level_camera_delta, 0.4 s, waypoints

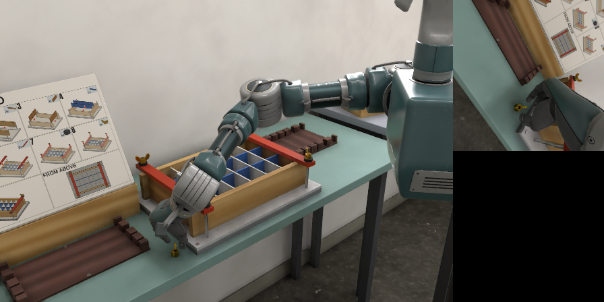R -140 644 869, 15 96 22, -84 0 54, 16, tips 15 25 124, 15 68 125, 6 44 74, -10 40 66, -21 39 60. Base. Camera 660, -1 43 90, 100 3 0

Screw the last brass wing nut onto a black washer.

R501524499499497500500t500500500i500500500m500500500r500500500l500500500 B500500500
